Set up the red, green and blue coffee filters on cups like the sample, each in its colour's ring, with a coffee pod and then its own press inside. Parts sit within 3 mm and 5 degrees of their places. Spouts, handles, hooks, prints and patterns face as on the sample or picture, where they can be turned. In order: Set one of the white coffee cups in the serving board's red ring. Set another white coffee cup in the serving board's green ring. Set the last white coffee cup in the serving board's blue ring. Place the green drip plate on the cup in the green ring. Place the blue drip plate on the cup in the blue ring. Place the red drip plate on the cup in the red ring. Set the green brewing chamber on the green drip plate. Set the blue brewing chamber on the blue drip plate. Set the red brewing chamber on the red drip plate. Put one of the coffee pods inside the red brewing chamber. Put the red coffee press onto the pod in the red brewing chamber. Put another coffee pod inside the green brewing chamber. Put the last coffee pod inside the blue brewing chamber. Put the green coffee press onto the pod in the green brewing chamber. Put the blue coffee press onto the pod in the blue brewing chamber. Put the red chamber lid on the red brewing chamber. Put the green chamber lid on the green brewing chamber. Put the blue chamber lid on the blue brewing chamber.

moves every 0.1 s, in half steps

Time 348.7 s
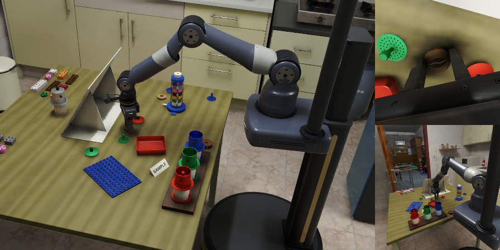C534 R450754610500600500466500594040e513639604

R502494502
R502476502
R502454502
R503426497498506500500
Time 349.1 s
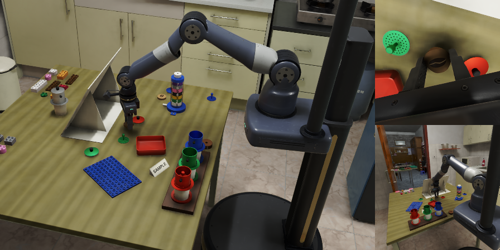C534 R451747610499600500467500594040e514635604

R505402495498512500500
R512390489500514500500
R518394482500512500500
R528400469500512500500
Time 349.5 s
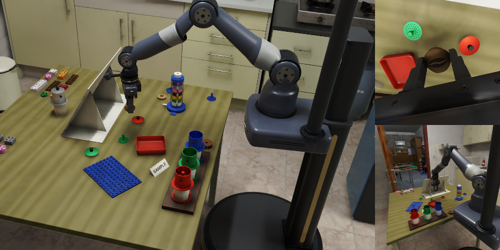C534 R454724607499600500476500597040e521619602

R540408457500514500500
R552430439500514498500
R562454427500514498500
R569476421500514500500
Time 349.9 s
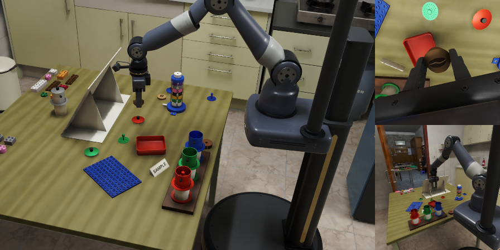C534 R465711592499600500487500599040e532604595

R574490418500514500500
R574498416500514498500
R572500417500514498500
R570500419500514500500
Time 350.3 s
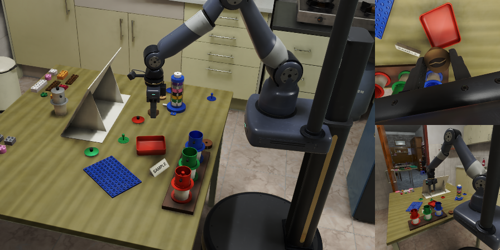C534 R479711576500600500497500600040e542596586

R572498419498514500500
R574498416498514500500
R572498419500514500500
R574500416500514498500
